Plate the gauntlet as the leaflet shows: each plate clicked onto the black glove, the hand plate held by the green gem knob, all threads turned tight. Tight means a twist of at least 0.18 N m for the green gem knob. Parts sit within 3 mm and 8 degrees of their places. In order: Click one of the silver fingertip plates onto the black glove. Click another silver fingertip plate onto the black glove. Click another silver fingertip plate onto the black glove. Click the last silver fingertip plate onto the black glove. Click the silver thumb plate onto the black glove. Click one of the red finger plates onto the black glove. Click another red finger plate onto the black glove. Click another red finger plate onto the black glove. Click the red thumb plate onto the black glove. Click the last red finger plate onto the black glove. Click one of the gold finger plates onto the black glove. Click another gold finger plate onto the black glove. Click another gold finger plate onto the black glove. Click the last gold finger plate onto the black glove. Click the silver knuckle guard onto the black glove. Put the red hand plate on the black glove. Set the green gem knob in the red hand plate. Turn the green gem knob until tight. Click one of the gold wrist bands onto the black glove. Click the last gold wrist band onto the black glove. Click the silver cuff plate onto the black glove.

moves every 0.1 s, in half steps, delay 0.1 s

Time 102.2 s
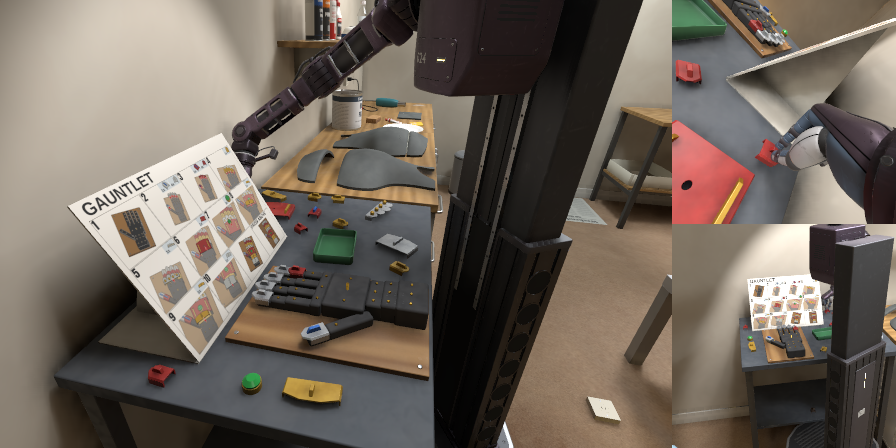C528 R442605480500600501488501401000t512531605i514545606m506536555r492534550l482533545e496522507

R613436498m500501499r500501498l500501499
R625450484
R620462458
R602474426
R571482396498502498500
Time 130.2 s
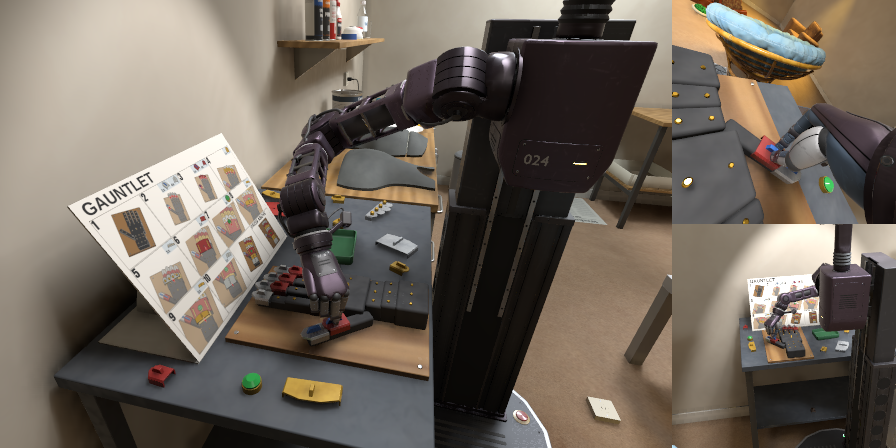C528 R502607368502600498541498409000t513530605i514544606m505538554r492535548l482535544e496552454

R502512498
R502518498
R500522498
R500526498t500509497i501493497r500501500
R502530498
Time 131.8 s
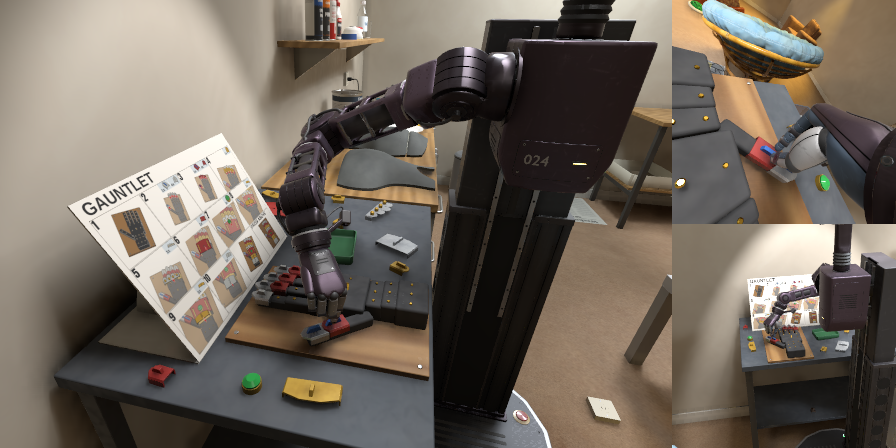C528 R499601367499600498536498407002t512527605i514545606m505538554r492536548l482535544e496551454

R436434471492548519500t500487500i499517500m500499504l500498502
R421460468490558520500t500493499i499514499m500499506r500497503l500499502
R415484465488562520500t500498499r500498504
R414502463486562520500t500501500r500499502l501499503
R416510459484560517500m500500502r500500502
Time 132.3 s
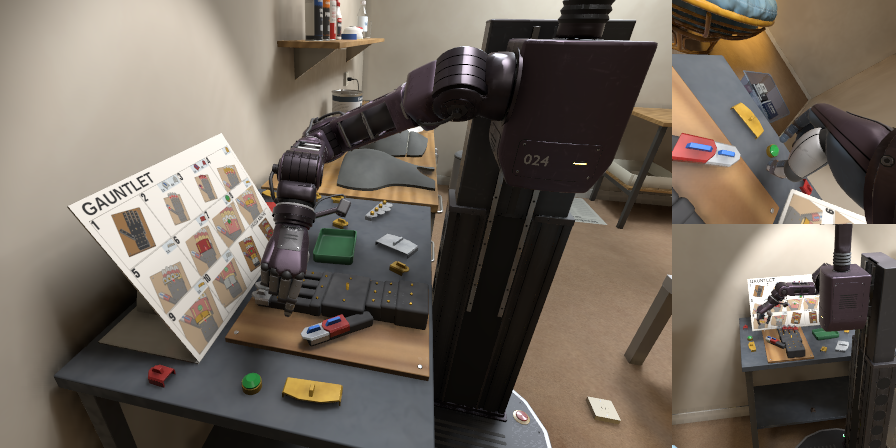C528 R482592360484598494496493400018t512518604i513560606m505537561r492534552l482533546e496554452

R417510457482560517500r500500502
R415508455480560517500l500500501
R415504457481560515500r500500502l500500501
R414500459483560513500
R412498460484562509500l500500501
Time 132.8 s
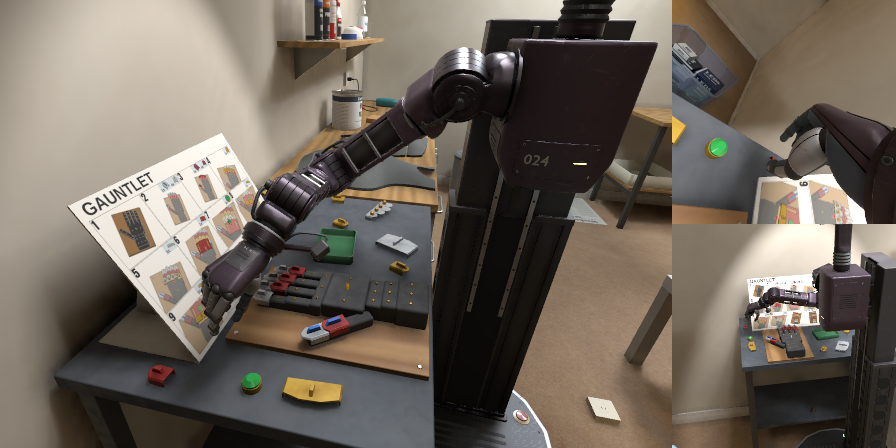C528 R458593349467594492446474420018t512518605i512561605m505536562r492534555l482532549e501571436

R415498465485564505500
R423498469486568499500
R430500472487572495500
R440502476490574490500
R446504483491574486500e523502362
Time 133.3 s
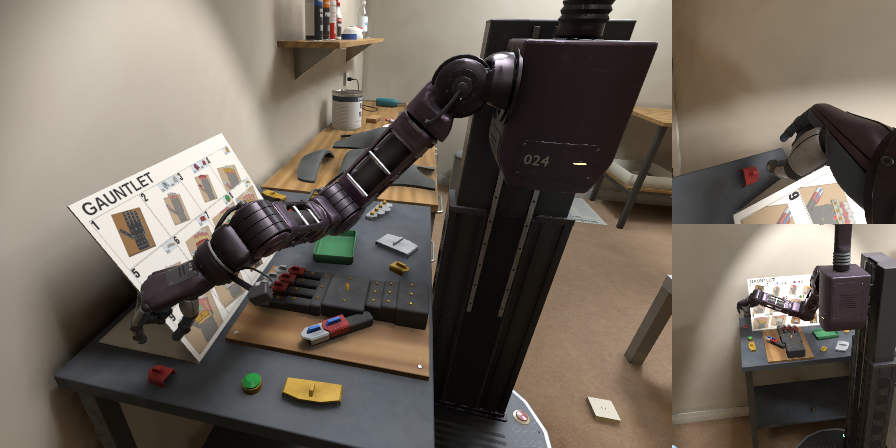C528 R439593343467595501411470466018t512518605i512561605m505536562r492534555l482532550e504578409

R458510496498572479500e556500330
R473526505505568473500e566482317
R492548509517560467500e546452340
R500562512525550464500e509428380
R504558513526536470500e484426424
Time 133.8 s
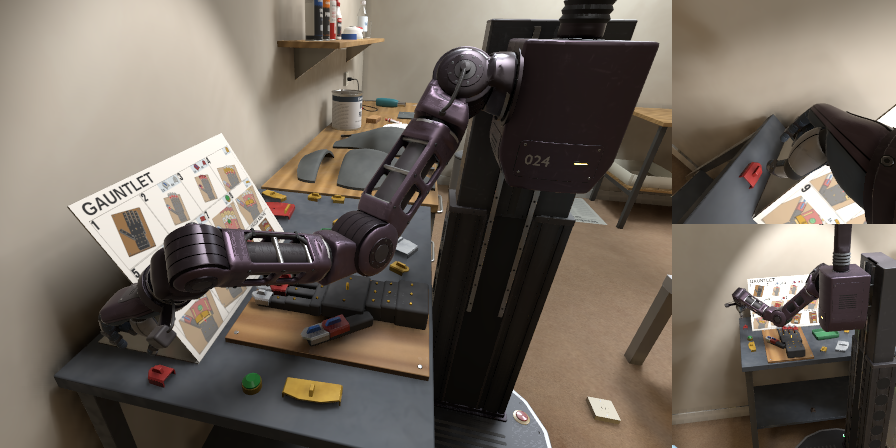C528 R433601345496598518402492518018t512518605i512561605m505536562r492534555l482532550e513571372

R504546509523522478500e472436456
R503526507516512489500e476454477
R504512503509504494500e486474489
Re493488495
hold
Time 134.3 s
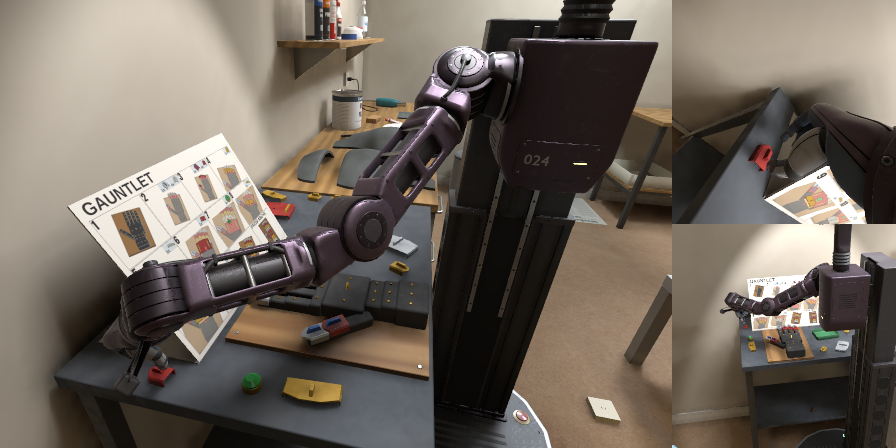C528 R434608346509595530404500528018t512518605i512561605m505536562r492534555l482532550e509561366

hold
R502500500
hold
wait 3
R504498503
R503496505
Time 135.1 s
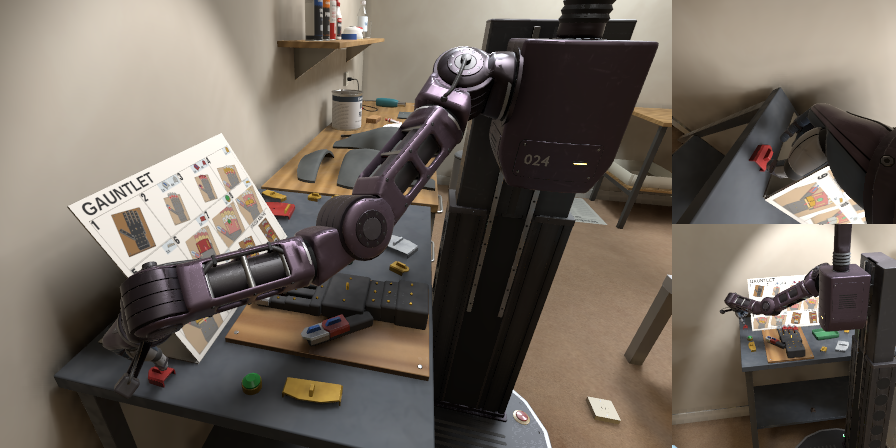C528 R434608346509595530404500528018t512518605i512561605m505536562r492534555l482532550e509561366

hold
hold
hold
R504514509500502500500t500506500i500495500
R505526515e508508502
R506528513t500506500i500494500e509506498
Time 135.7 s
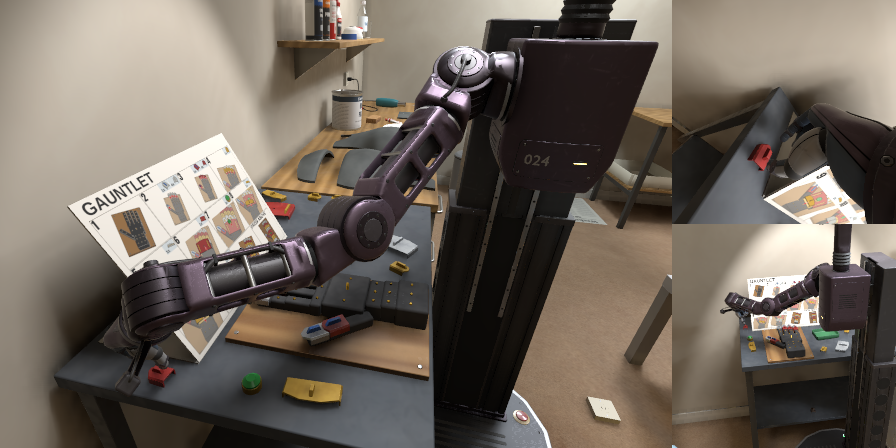C528 R434609347509595530404500529016t512519605i512560605m505536562r492534555l482532550e509562366

R505516505t500505500i500494500e505500495
R504506501t500505500i500494500
Rt500505500i501494500
Rt500505500i501494500
Rt500503499i500496499
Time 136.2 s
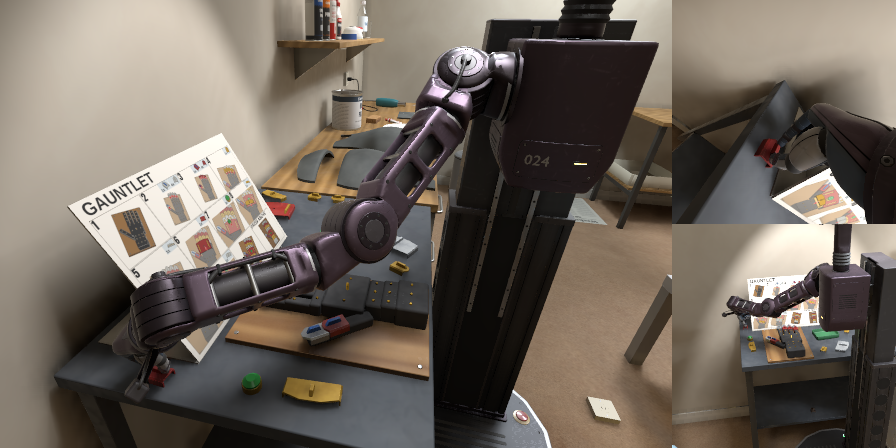C528 R434613348509595530404500529004t513527605i513551606m505537562r492534555l482532550e510563366

Rt501508497i501492497m500500499r500500499l500501499
Rt501510496i502491496m500500497r500500497l501500498
Rl501500498
Rt501511497i502491497m500500497l501500498
Ri501490497m500500497r500500498l501500498
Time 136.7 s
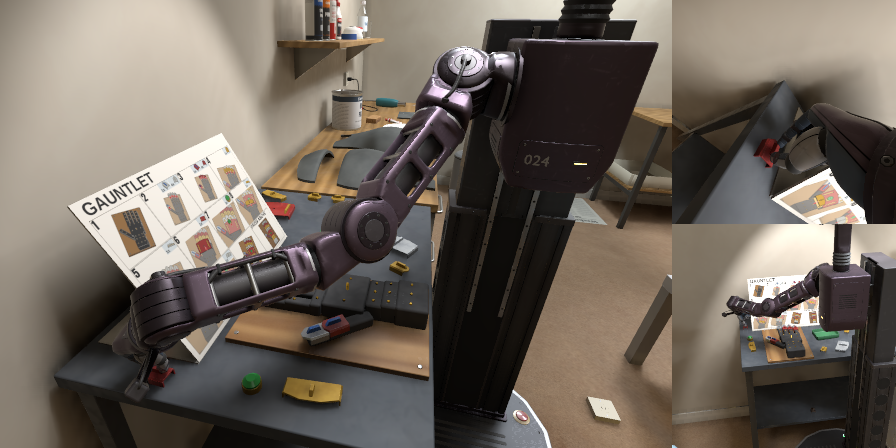C528 R434613349509595530404500529002t513529604i514550605m506537559r492533552l483533548e510563366

Rt501510497r500500498l500500498
R502494500
R502486500m500500497r500500498l500500498e506494491
R502474500e511492484
R502466498e512486478
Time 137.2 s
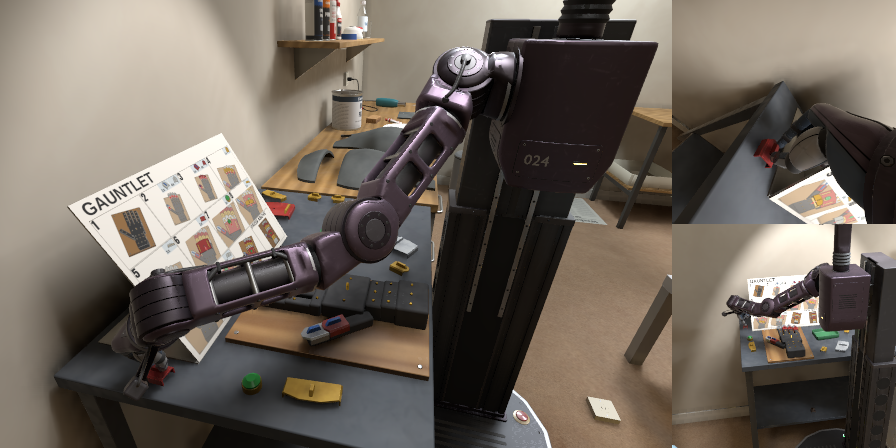C528 R434612349509595530404500529002t513529604i513550605m506537556r492533550l482533545e511562365

R503462494m500501498r500501498l500501499e511480478
R513452488e521476467
R528432481e540472453
R543426478e554468443
R549434481r499501499l500501499e559464446
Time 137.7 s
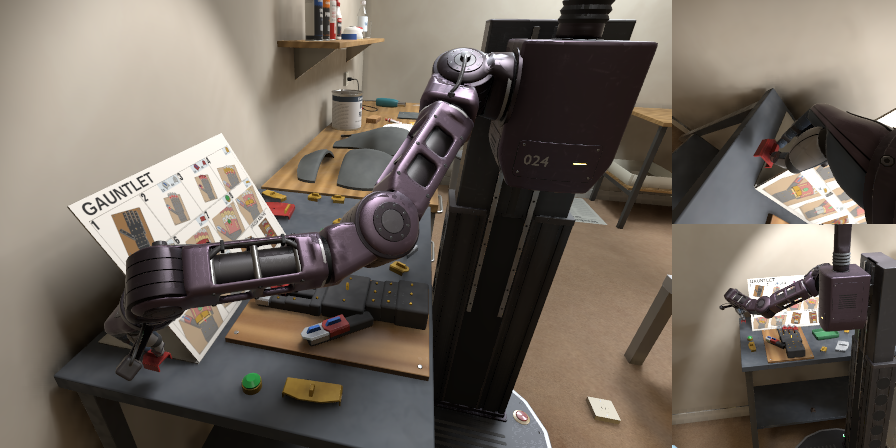C528 R438598345509595529404500529002t513529604i513550605m506538553r492534548l482534544e519556354

R541458490e546472462
R523480498
R508494502
hold
hold
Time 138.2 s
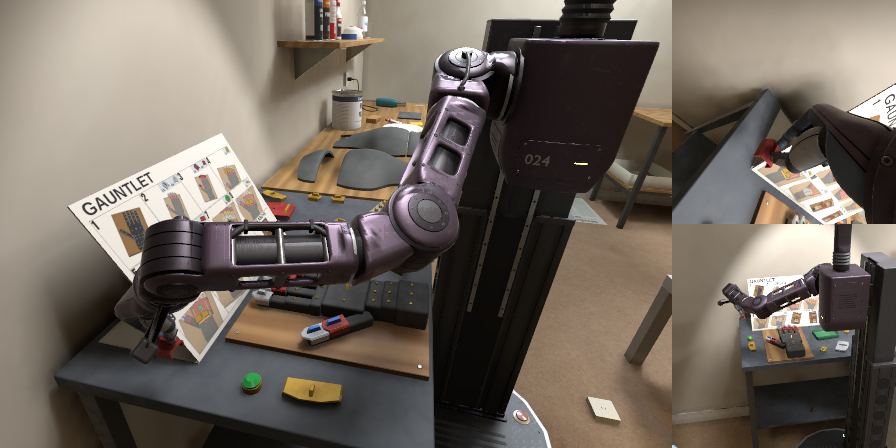C528 R443593344509595530404500529002t513529604i513550605m506538553r491535547l482535543e525553349

hold
R504490501e500492500
R502478500e500480500
R502464500e500466500
R502452502e498458500
R504446503e500454498
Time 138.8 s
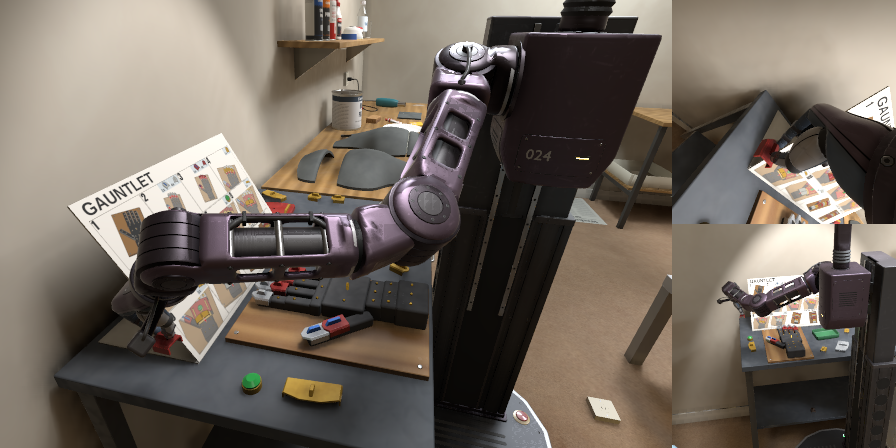C528 R443588343509595530404500529002t513529604i513550605m506538553r491535547l482535543e525547349

R502448502e500456500
R502452500e500456500
R502458500e498458502
R502458500e500458502
R504456503e500458502
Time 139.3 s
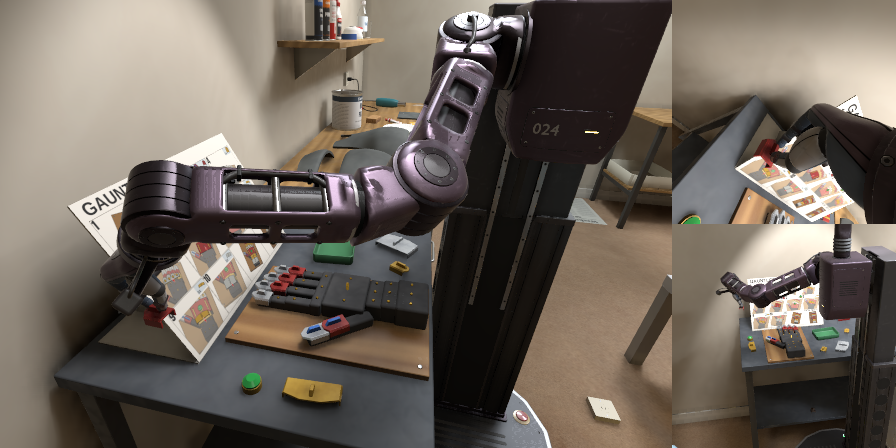C528 R443577343509595530404500529002t513529604i513550605m506538553r491535547l482535543e525538349

R502454502e500456502
R504456503e500456502
R502452500e498452500
R502454500e500456500
R502458500e498460500
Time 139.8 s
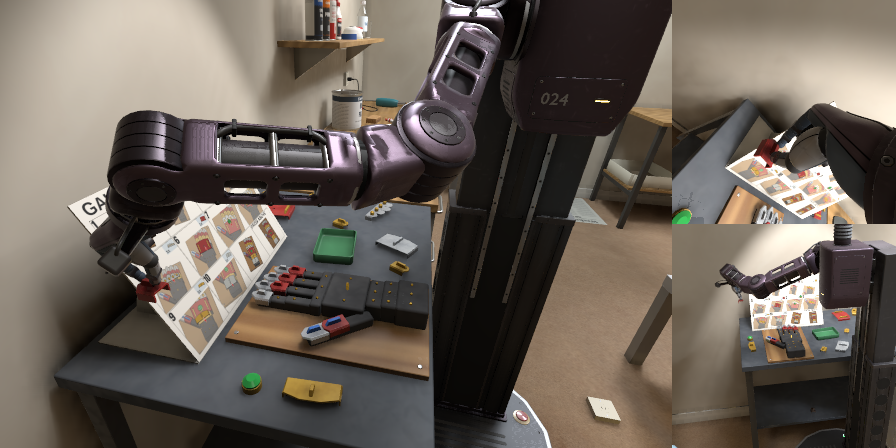C528 R443567344509595530404500529002t513529604i513550605m506538553r491535547l482535543e526528349

R504462503e500464502
R504466503e499464504
R504478503e499472504
hold
hold
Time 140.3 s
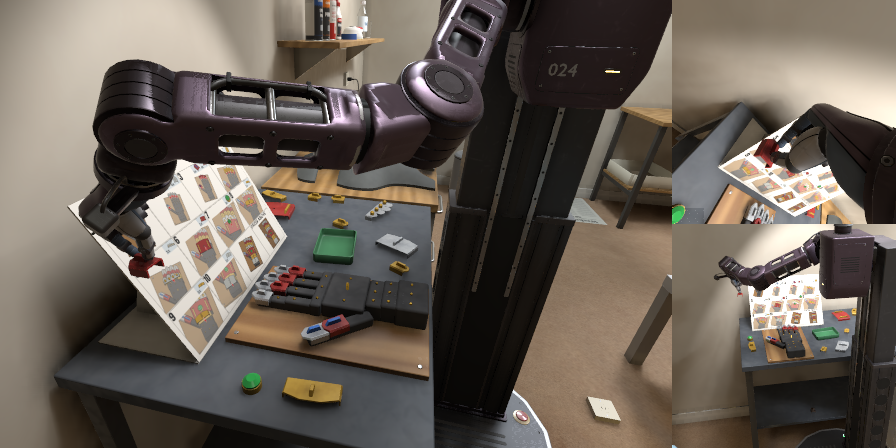C528 R443558344509595530404500529002t513529604i513550605m506538553r491535547l482535543e526518349

R502498500
hold
hold
R518516524499500504500
R533536549499498506500
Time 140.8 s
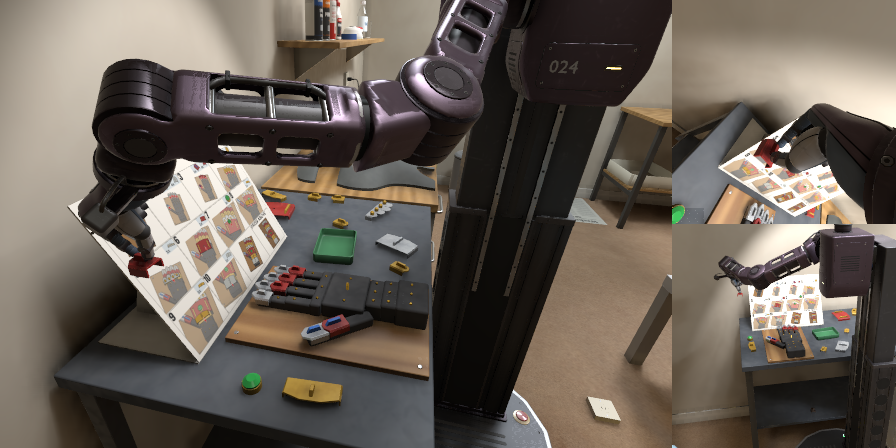C528 R443558344509595530404500529002t513529604i513550605m506538553r491535547l482535543e527520349

R549556571501498506500e564578527
R554562580e559596550
R554566586506500503500e551606573
R551566585506500503500e544600586
R550568587506498501500e542594600
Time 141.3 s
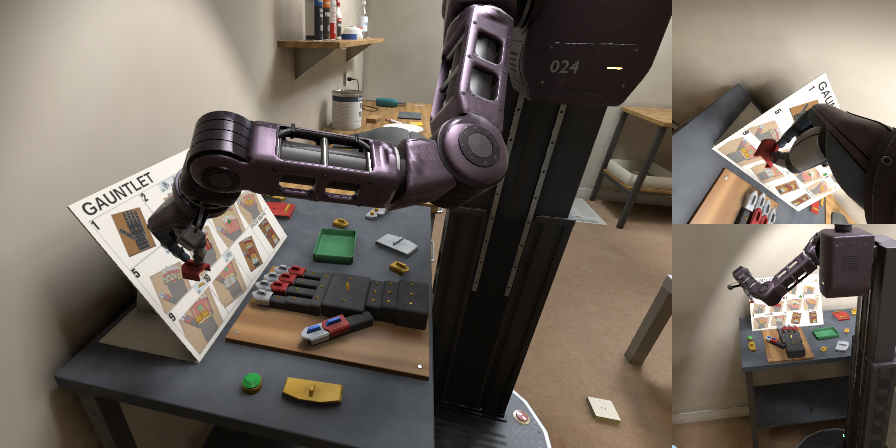C528 R453571359505595530404496528002t513529604i513550605m506538553r491535547l482535543e539537357

R549570585504498501500e536584609
R549572581504498499500e532572616
R552574575503496496500e531560620
R553576563499494494500e528546616
R552574549495494493500e526534607
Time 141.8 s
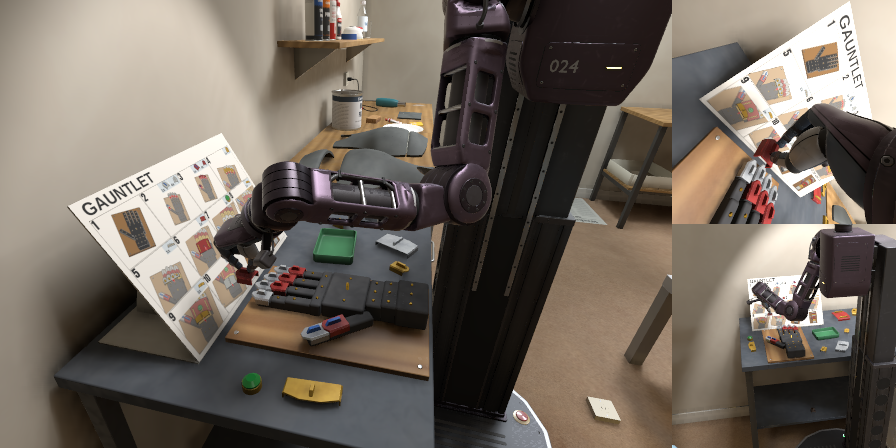C528 R466590381505594534403496525002t513529604i513550605m506538553r491535547l482535543e550559390

R541562532493496495500e518522585
R529546520492496498500e510512563
R515528509e502506541
R507514504e497502526
R502504500498500500500e494502511
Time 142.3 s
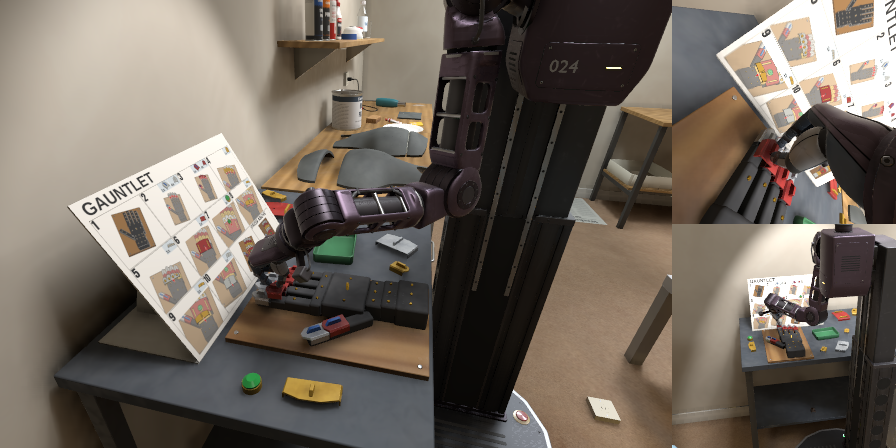C528 R474603387506595530402499522002t513529604i513550605m506538553r491535547l482535543e553562405

R502500498e497500504
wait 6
R500500498
hold
hold
hold
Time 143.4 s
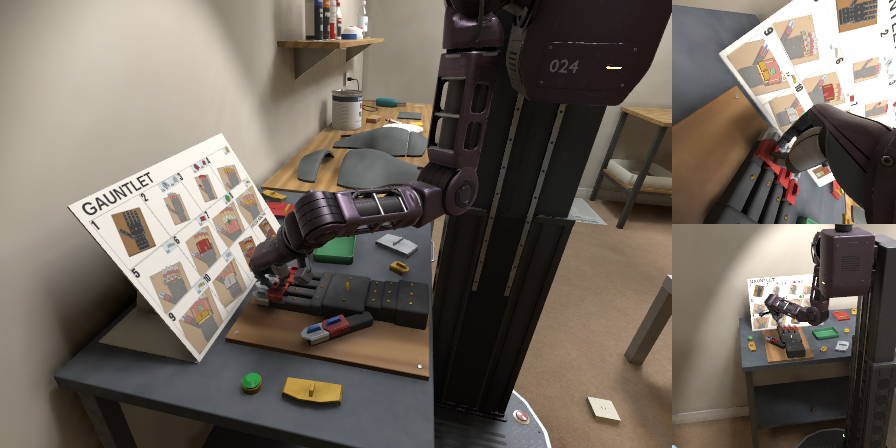C528 R474603387506595530402499522002t513529604i513550605m506538553r491535547l482535543e552562405

R504500501502500502500
R506504501505500507500e502502513
R506508501505498507500
R502510500503500505500e492502519
R500510500e489500516
R500512500e486500518
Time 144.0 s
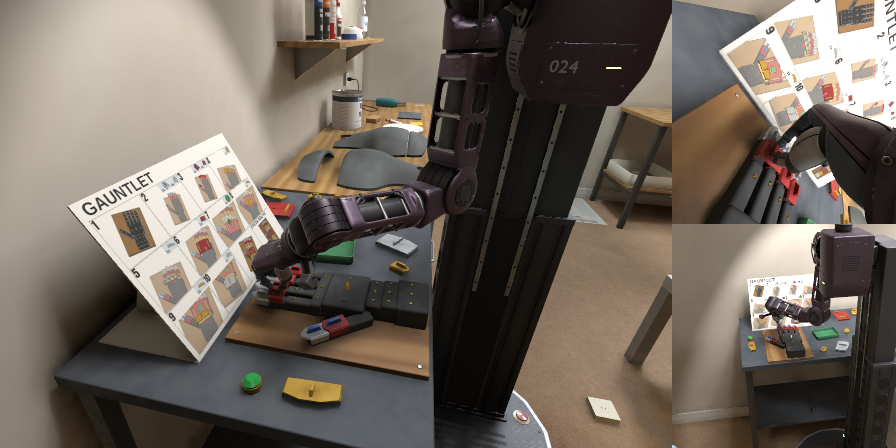C528 R474605387502595532402495521002t513529604i513550605m506538553r491535547l482535543e552562407

R500512500e489500512
R502512500
R502512498
R502516498t503509498r500501500
R502520500t503507498i501491497
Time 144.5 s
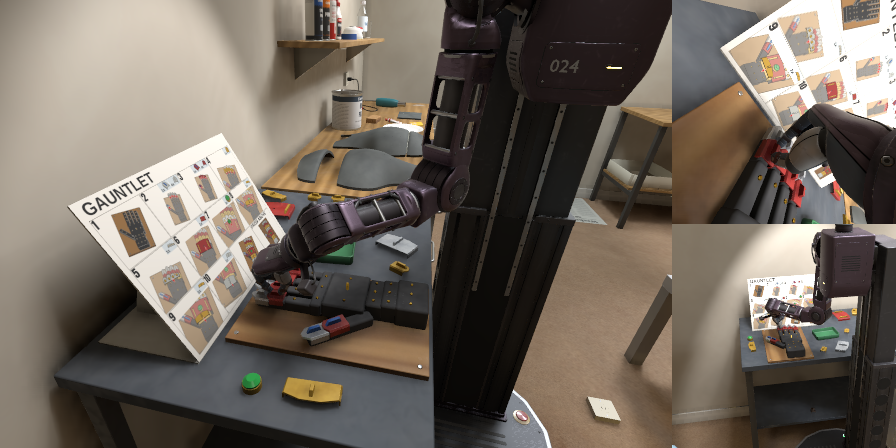C528 R474607387502595532403495522002t512529604i513550606m506538553r491535547l482535543e550562410

R502524500
R502528500t503508498m500499501r500500501l500500501
R502532500
R500502500
hold
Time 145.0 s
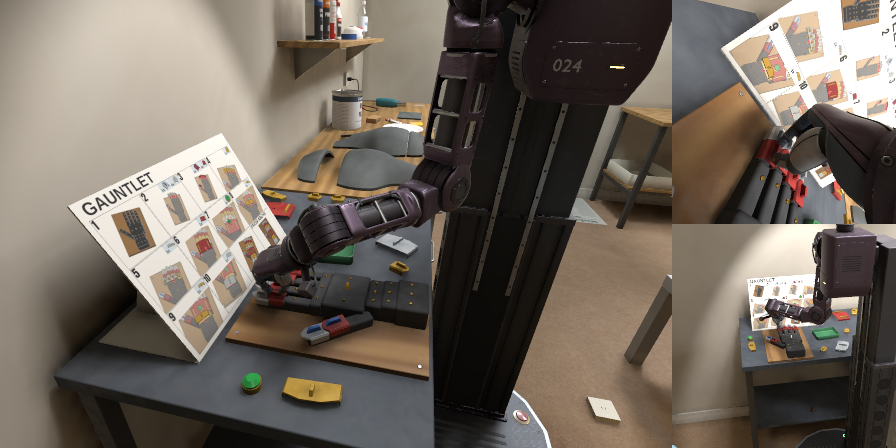C528 R474607387501595532403494522002t510529604i513551606m506537554r491536548l482535544e550562409

hold
hold
Ri501493498m500500501r500500501
hold
R502504500t501505499i501496499
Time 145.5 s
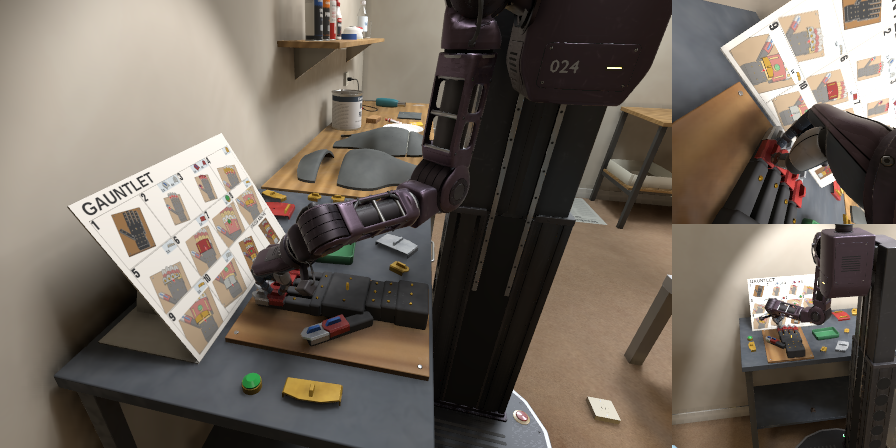C528 R474607387502595532403495522003t511528604i513550605m506537555r492536549l482535544e550562409

R502502500t499500500i500499500m500500499r500500499
R501482506500502500500t500498500i500502500m500500499r500500499
R499448516500506500500t500496500i499504500e523498474
R494424542498514502500t501494500i500506500m500500502r500500501l500500501e534494450
R488422573496526501500t501495500m500500503r500500503l500500502e529492436
R482442604493536503500i500503500r500499503l501498504e503494452
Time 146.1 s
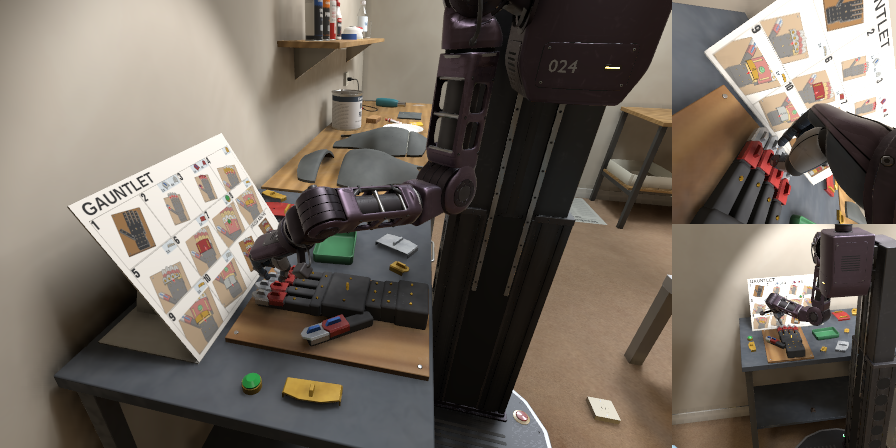C528 R473597392504595530404495528010t512523605i513555606m506537555r492535549l481535544e555561402

R478468622493542503500m500498504l500499503e483496474
R477486630493546503500t501500500r500500502l500500502e467498493
R476494632495546503500m500499503r500500502l500500501e454498505
R477496630495546505500l500500501e447496498
R481498631495548505500r500500502e437490477
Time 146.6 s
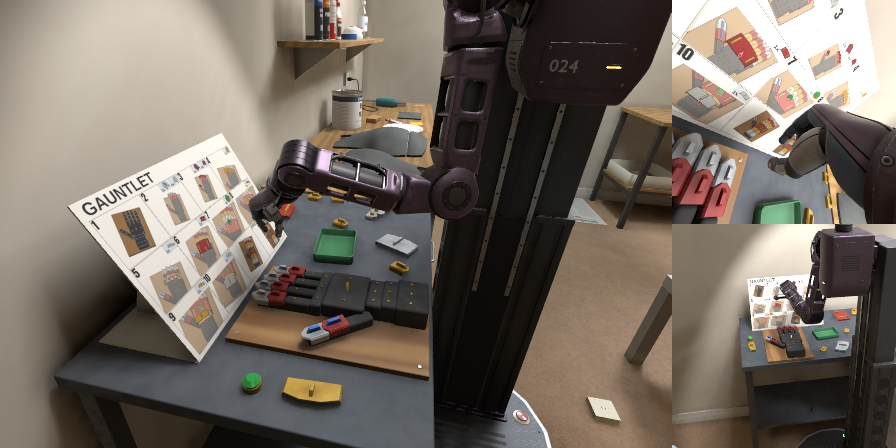C528 R467591422512597521420496560012t513521605i513557606m506535560r492535553l482533548e547561400

R486498632495548507500m499501501l501500501e424480461
R493498631495548507500e412472460
R501498631495548507500m500501501r500499501e402466471
R509498630495550507500m500501501l500500501e394460487
R517500630496550507500m500501501e406468520
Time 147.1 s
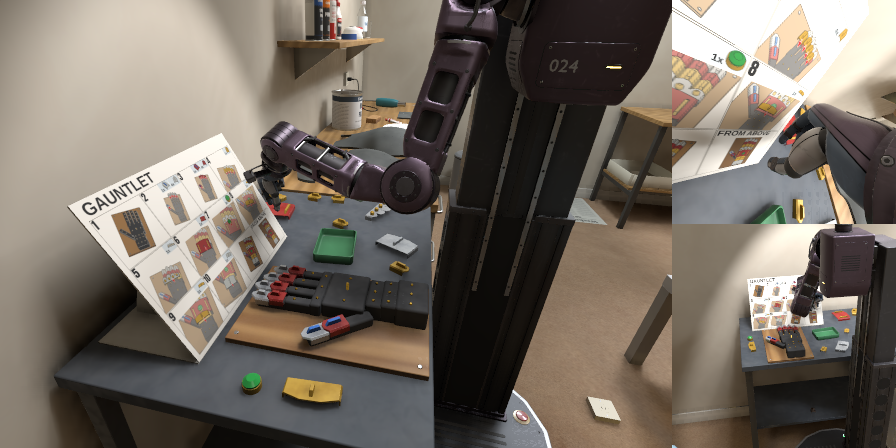C528 R465591454513599510450498587012t513521605i513557606m505536561r492534555l482533549e526554393

R524500627496550507500l500499501
R532498629498550508500m500500501
R539496626498550508500
R545496625500548510500
R548498621500548510500e481490596
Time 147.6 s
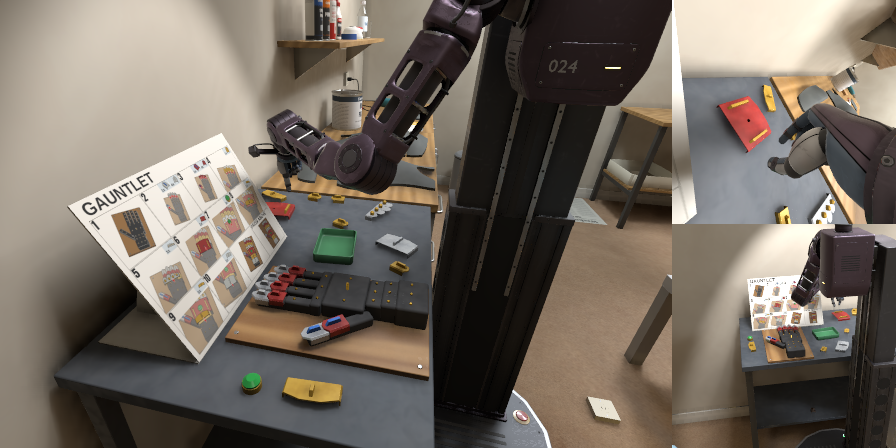C528 R472591484509600502490499600013t513521605i513557606m505536562r492534555l482532550e513550409

R550504620500548510500
R551512616500548508500
R544532607500544508500e513488611
R538556589503536507500e538492616
R530570563503526505500e545492601
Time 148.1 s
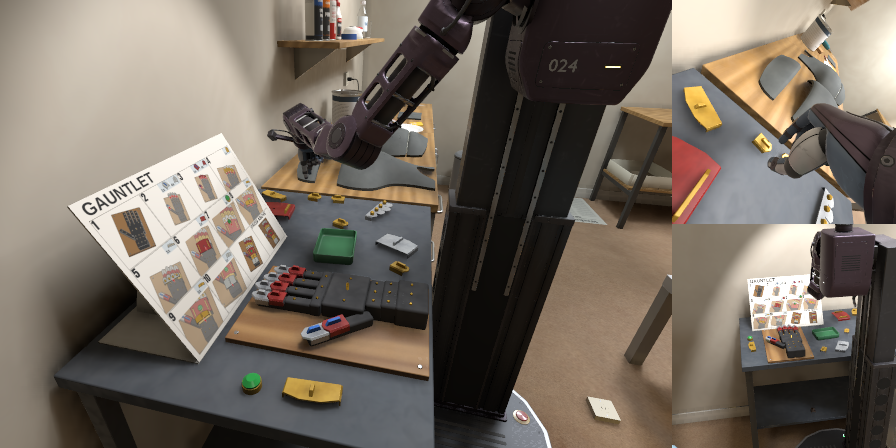C528 R483595513502600499529500596013t513521605i513557606m505536562r492534555l482532550e514548435

R522566533502514502500e533490570
R512550511502506502500e520494543
R504528501e511494525
R500510498e505496515
R502502498500500500500e502498509
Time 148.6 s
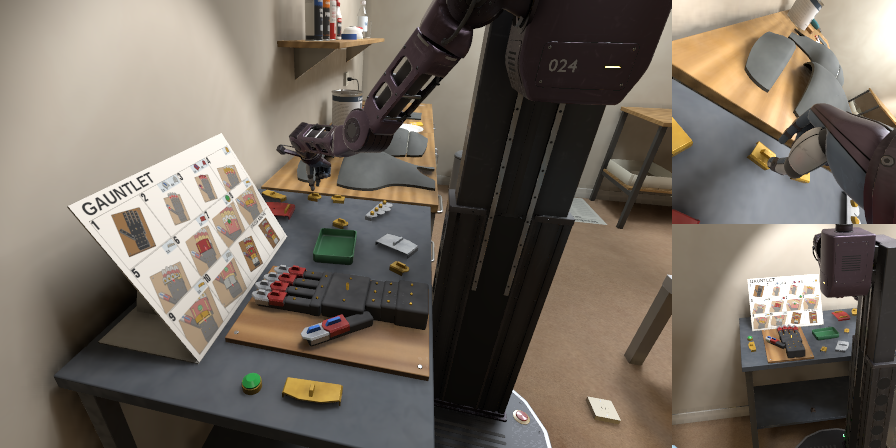C528 R486608519500600500538500593013t513521605i513557606m505536562r492534555l482532550e519546446

hold
hold
hold
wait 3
R501498494
hold
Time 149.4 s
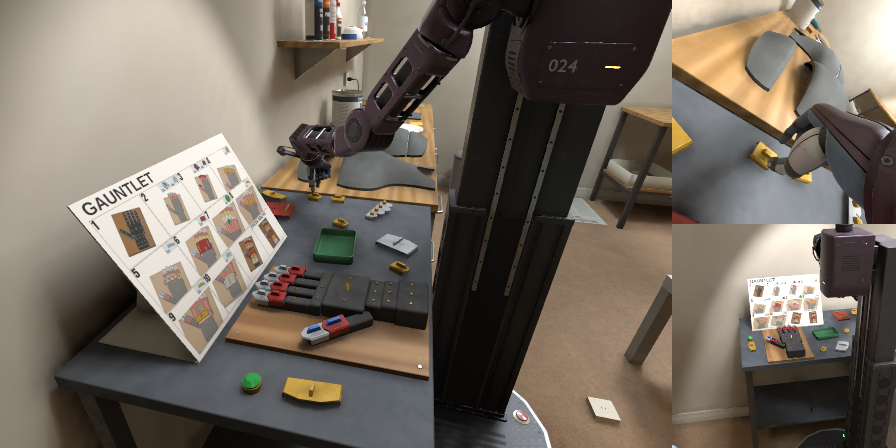C528 R486608520500600500538500593013t513521605i513557606m505536562r492534555l482532550e520546446

hold
hold
R503512496t500506500i500494500
R503526496500502500500e504490521
R503528496i501493500e505490525
R505518497t500505500i501493500e504490519
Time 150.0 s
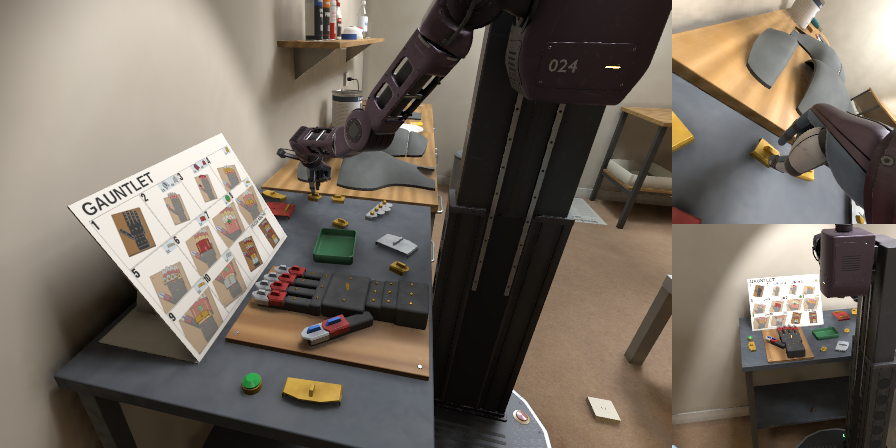C528 R486612519500600500538500592005t513526605i513552606m505536562r492534555l482532550e520545448

Rt500505500i501493500e500494510
R503500496t500505500i501493499
Rt500505500
Rt500504498i501494498
Rt500509497i501491497m500500498r500500498l500500498
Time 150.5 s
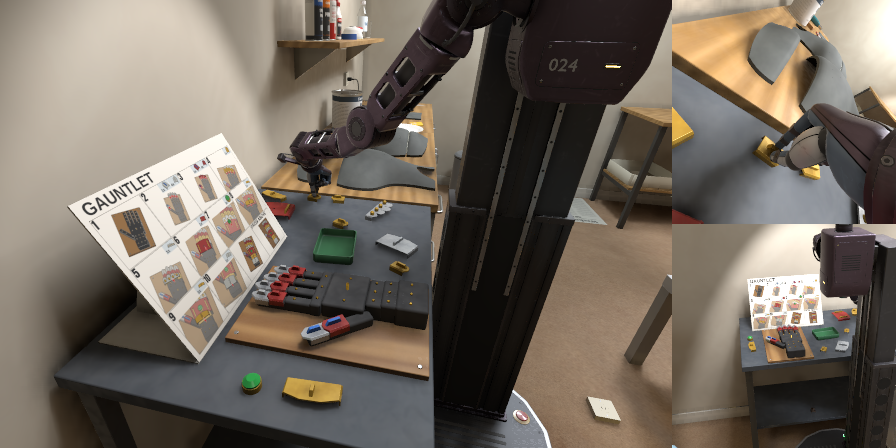C528 R486613519500600500538500592000t513530605i514546606m505536562r492534555l482532550e521545449

Rm500500497l501500498
Rt501509497i501491497r500500497l501500498
R500496498m500500497l501500498
R500494498r500500498
R500472500502492502500e520516494
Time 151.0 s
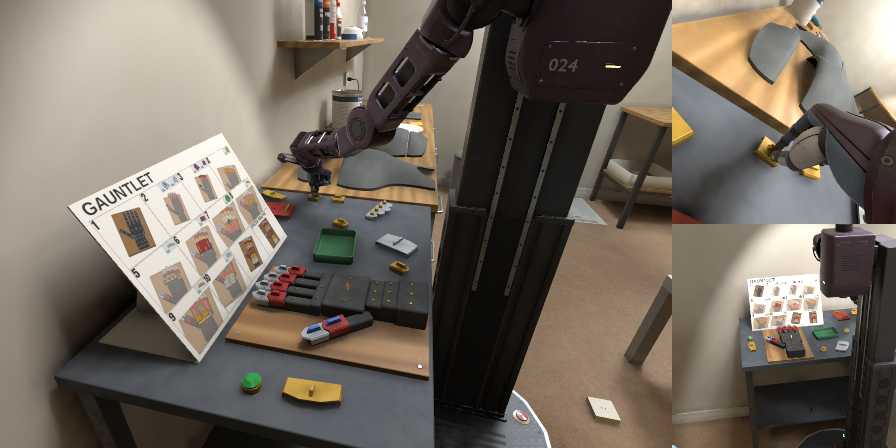C528 R486613519500600500538500592000t513531605i514545606m505536559r492534552l483532547e521545449

R496440499504478509500m500500497r500500498l500500498e545536478
R491418492506460511500
R483412480508442510500
R480426466507430504500m500501498r500501499l500501499
R481448449503424496500
